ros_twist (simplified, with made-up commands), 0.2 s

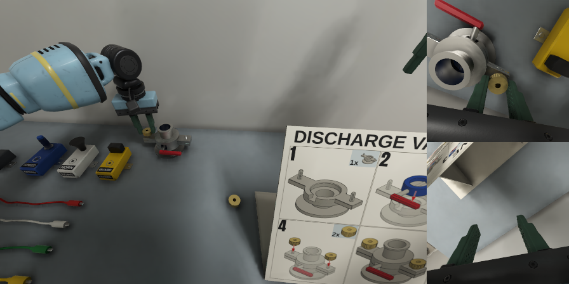R 537 -366 316, 0 0 -100, 44 90 0, 60. L 631 247 78, 1 -1 -100, -19 98 -1, 29. Base. Camera 220 5 420, 73 4 -68, 6 -100 0

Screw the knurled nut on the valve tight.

right_twist: {linear: {x: 0.000, y: 0.000, z: 0.000}, angular: {x: 0.00, y: 0.00, z: 0.00}}
right_gripper: {position: 0.060}
left_twist: {linear: {x: 0.001, y: -0.001, z: -0.002}, angular: {x: 0.01, y: -0.02, z: -1.89}}
left_gripper: {position: 0.019}
cmd_vel: {linear: {x: 0.000, y: 0.000}, angular: {z: 0.00}}
